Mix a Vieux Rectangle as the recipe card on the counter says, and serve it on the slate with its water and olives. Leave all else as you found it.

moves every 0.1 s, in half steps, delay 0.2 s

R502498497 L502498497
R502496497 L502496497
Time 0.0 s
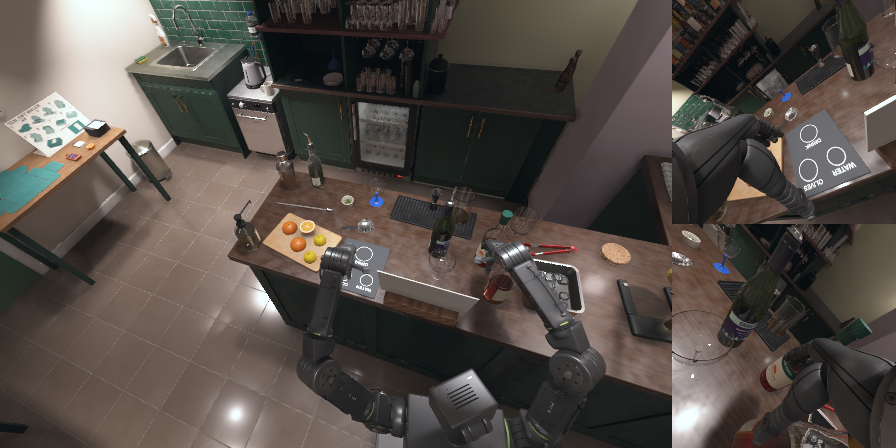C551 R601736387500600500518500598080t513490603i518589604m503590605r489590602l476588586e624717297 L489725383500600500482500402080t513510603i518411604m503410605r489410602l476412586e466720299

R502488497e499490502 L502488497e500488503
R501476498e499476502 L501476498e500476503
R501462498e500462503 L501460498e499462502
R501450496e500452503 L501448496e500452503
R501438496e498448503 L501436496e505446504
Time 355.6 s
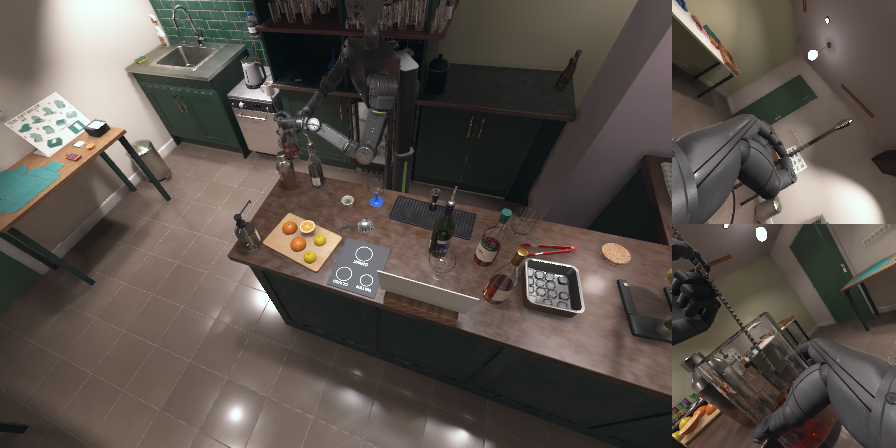C551 R409757596517518403402497483080t512491603i517591603m502590606r488589603l477588585e465737703 L404714601435477573575496566000t516467590i516454591m505462553r491464547l482465543e513752555

L524498508
hold
hold
hold
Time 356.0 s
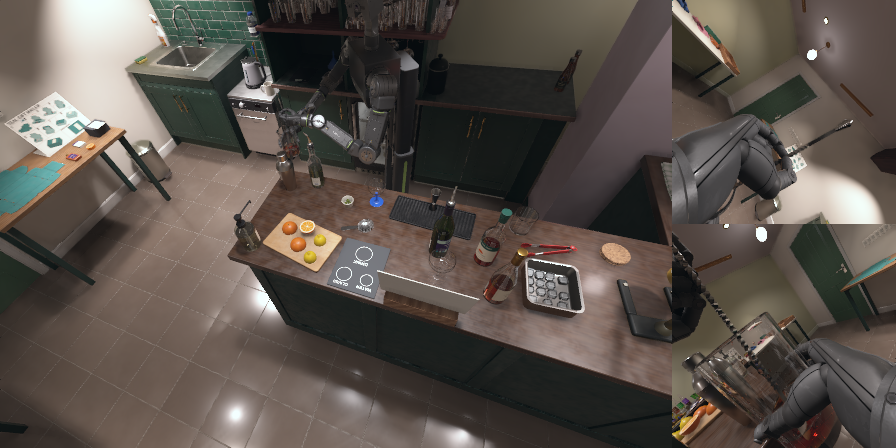C551 R409757596517518403402497483080t512491603i517591603m502590606r488589603l477588585e465737703 L409714604435477573575496566000t516467590i516454591m505462553r491464547l482465543e516752555

hold
L508498499
L523498492
L539500481
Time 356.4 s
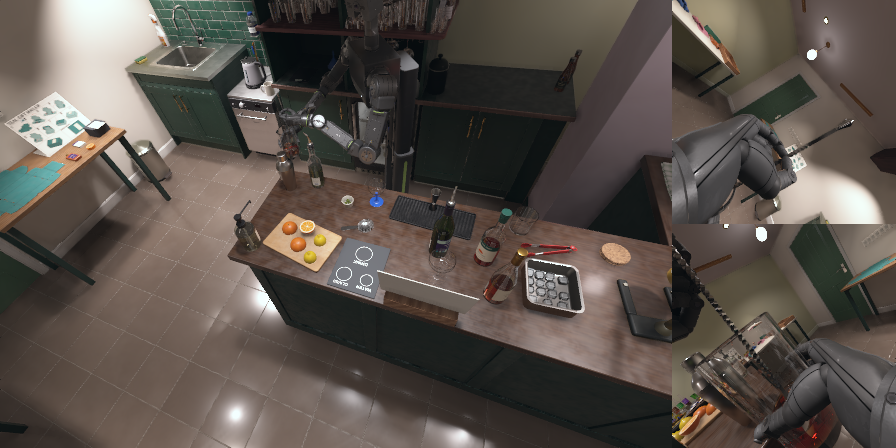C551 R409757596517518403402497483080t512491603i517591603m502590606r488589603l477588585e465737703 L409714604435477573575496566000t516467590i516454591m505462553r491464547l482465543e516752555

L542500466
L534498453
L513498445
L493498445
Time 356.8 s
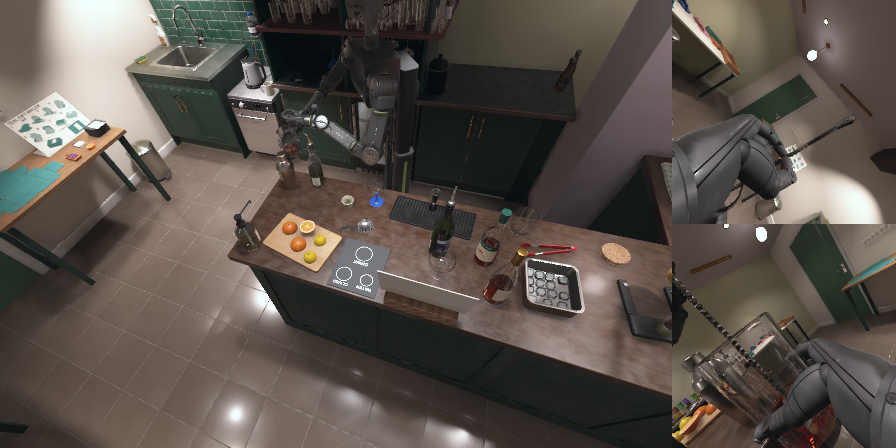C551 R409757596517518403402497483080t512491603i517591603m502590606r488589603l477588585e465737703 L414715601435478573575496566000t516467590i516454591m505462553r491464547l482465543e521752551

L470498456
L458498469e462486477
L450498491e452488495
L450498511e447492511
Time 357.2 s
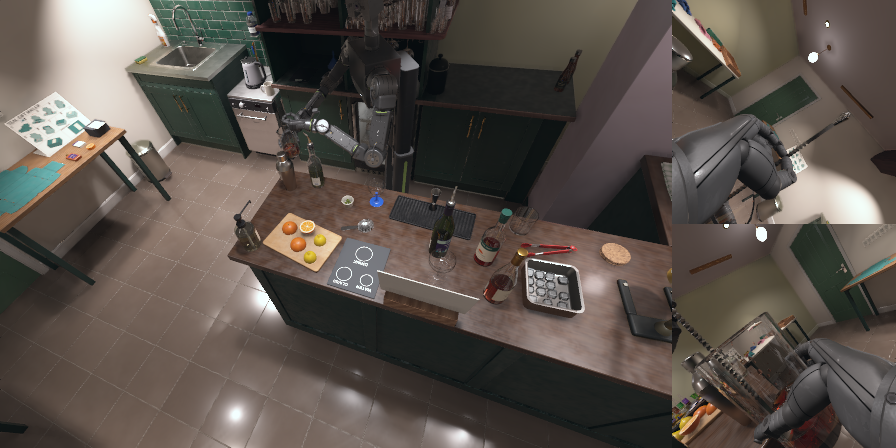C551 R409757596517518403402497483080t512491603i517591603m502590606r488589603l477588585e465737703 L412715592435477573575496566000t516467590i516454591m505462553r491464547l482465543e519750545

L459496532t500496498i501505497
L473498547t500495498i501506497
L494498552t500494497i501507496m500500499
L514496552t500496499i501504498
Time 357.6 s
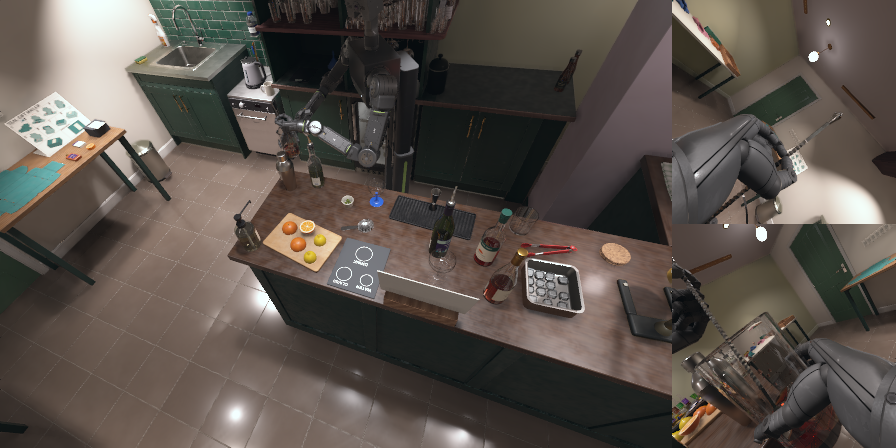C551 R409757596517518403402497483080t512491603i517591603m502590606r488589603l477588585e465737703 L403715594435477573575496566000t516467590i516454591m505462553r491464547l482465543e512750549

L534498545
L551498532
L557498510m500500501e540510499
L557498490e544504480
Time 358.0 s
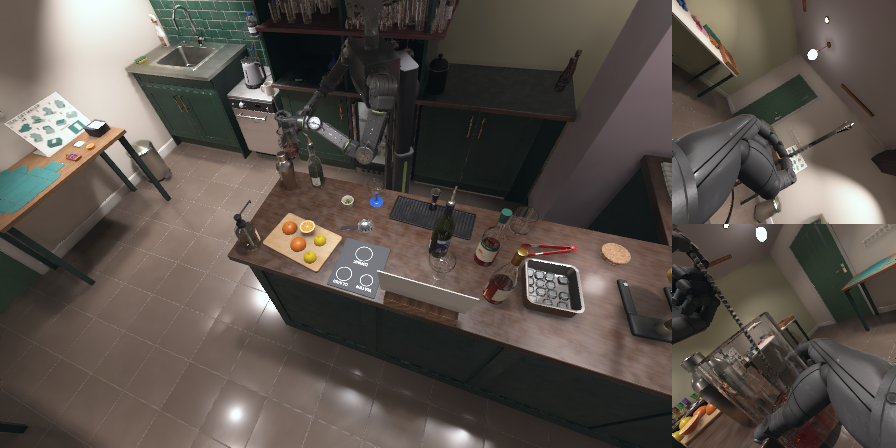C551 R409757596517518403402497483080t512491603i517591603m502590606r488589603l477588585e465737703 L405715603435477573575496566000t515467591i516454591m505462553r491464547l482465543e514752555

L548498468e539498464
L534500453e532494456
L514500446e517490453
L493498445
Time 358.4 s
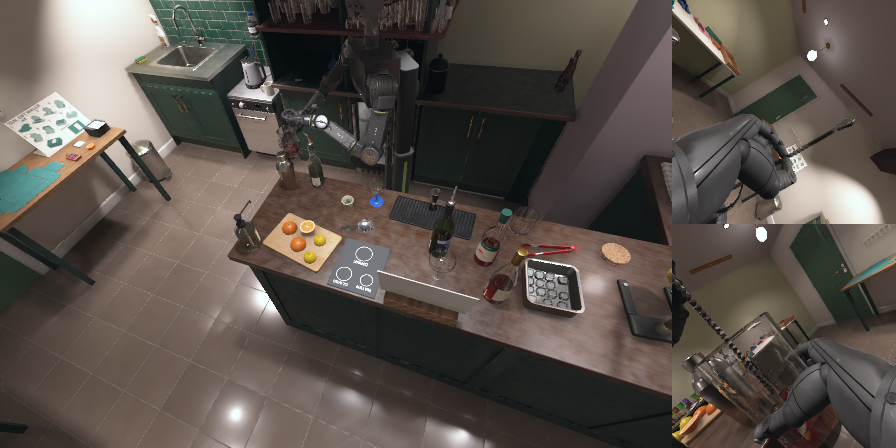C551 R409757596517518403402497483080t512491603i517591603m502590606r488589603l477588585e465737703 L414715601435478573575496566000t515467591i516454591m505462553r491464547l482465543e521752551

L473498456
L458498469
L450498491
L450496511
